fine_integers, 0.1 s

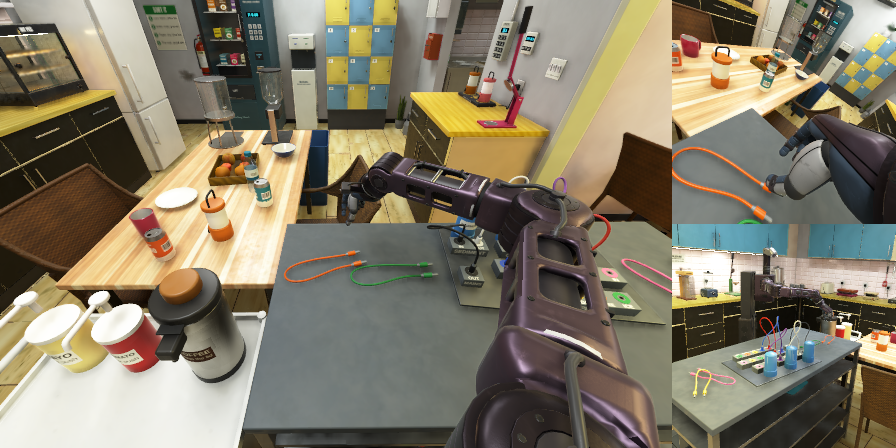R 552 -411 181, 9 22 -97, 92 -38 0, 16, tips 12 19 104, 12 59 105, 6 36 62, -8 34 56, -18 33 50. Base. Head -37 38. Camera 120 -55 595, 63 -47 -62, -60 -80 0
55221,-41087,18054,-24860,-16648,-3057,1630,1233,1884,10405,1232,5921,10546,562,3627,6216,-816,3379,5562,-1791,3286,5034,0,0,0,-6421,6627

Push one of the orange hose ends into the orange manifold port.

55922,-42459,14342,-25845,-17150,-964,1601,1307,1815,10384,1202,5879,10544,557,3641,6209,-820,3354,5483,-1775,3288,5042,-2,0,1,-6443,6629
